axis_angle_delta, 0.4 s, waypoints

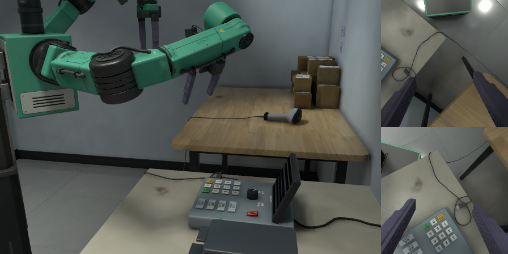R 404 -316 312, 4 51 -86, 98 13 12, 80. L 388 -55 422, 0 0 -100, 0 100 0, 80. Camera -109 -1101 513, 50 81 -30, 85 -53 -2

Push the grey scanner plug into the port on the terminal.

right position: 6.6 4.5 -10.2; rotation: -0.27 0.63 -0.73 36.1
left position: -0.1 0.0 0.0; rotation: -0.74 0.26 -0.62 0.1
